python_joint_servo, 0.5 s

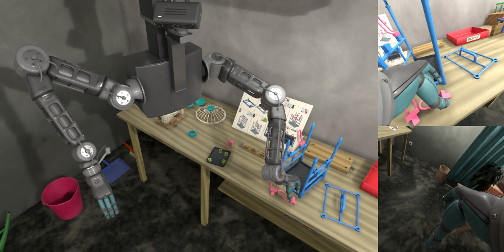R joints 20 134 -67 144 0 -12 106, 287 -446 250, 0 0 -100, 100 0 0, 96, tips 15 -12 123, 21 106 124, 4 106 125, -13 107 122. L joints 72 30 -113 72 47 -82 169, 604 320 57, 38 7 -92, 18 -98 0, 32, tips 15 -15 124, 15 -79 125, 6 -44 74, -10 -40 66. Torso joints 461. Base. Camera 945 -468 1078, -66 40 -63, 54 84 -3
right.servo_j([0.346, 2.339, -1.166, 2.505, -0.001, -0.207, 1.849])
right.gripper.move(0.096)
right.move_thumb(0.015, -0.012, 0.123)
right.move_index(0.021, 0.106, 0.124)
right.move_middle(0.004, 0.106, 0.125)
right.move_ring(-0.013, 0.107, 0.122)
left.servo_j([1.259, 0.532, -1.967, 1.256, 0.823, -1.436, 2.945])
left.gripper.move(0.032)
left.move_thumb(0.015, -0.015, 0.124)
left.move_index(0.015, -0.079, 0.125)
left.move_middle(0.006, -0.044, 0.074)
left.move_ring(-0.010, -0.040, 0.066)
torso.move(0.461)
base.move(0.000, 0.000, 0.000)

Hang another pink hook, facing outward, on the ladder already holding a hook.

left.servo_j([1.242, 0.521, -1.967, 1.237, 0.817, -1.425, 2.949])
left.gripper.move(0.022)
left.move_thumb(0.015, -0.024, 0.123)
left.move_index(0.015, -0.071, 0.124)
left.move_middle(0.006, -0.044, 0.073)
left.move_ring(-0.010, -0.040, 0.065)
